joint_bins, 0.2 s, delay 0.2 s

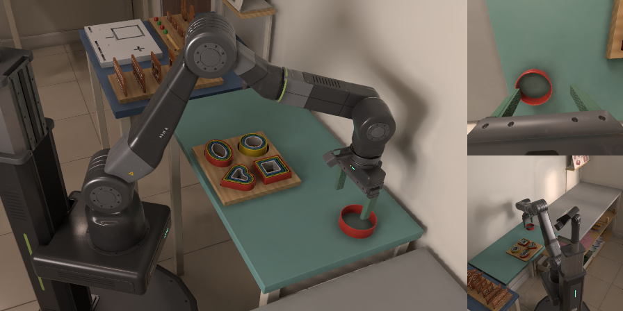R joints -12 40 64 0 77 -23, 636 58 67, -1 0 -100, -57 82 1, 95. Torso joints 320. Base. Camera 480 -819 877, -11 76 -64, 98 18 4

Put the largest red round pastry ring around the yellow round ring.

129 130 126 128 128 127 220 128 128 128 128
